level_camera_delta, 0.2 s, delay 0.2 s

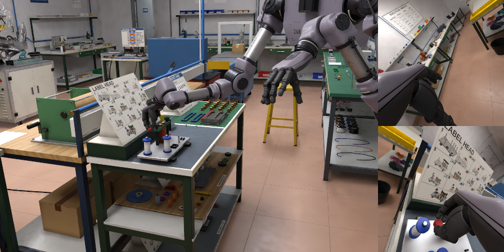R -183 471 1488, -3 100 4, -65 -5 76, 14, tips 15 33 124, 22 62 125, 5 62 125, -12 42 56, -28 40 51. L 259 228 953, -3 98 -21, 91 12 41, 96, tips 15 12 123, 26 -105 124, 5 -106 125, -16 -106 122, -40 -102 103. Base. Camera 1424, -1 30 95, 100 2 0

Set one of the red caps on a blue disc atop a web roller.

R495501496500500500486t502518494i499490497m500491497r500500500l500500500 L500500500500500500500 B500500500
